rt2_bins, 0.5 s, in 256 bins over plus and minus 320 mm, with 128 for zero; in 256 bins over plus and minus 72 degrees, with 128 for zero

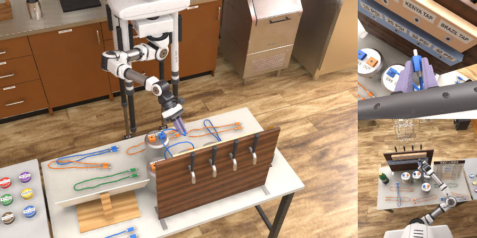R 880 -93 1143, 69 22 -69, 59 -73 35, 17. Base. Camera 2010 -556 2450, -66 26 -71, 36 93 1

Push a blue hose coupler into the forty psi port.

0 141 108 93 152 143 78 254 128 128 128
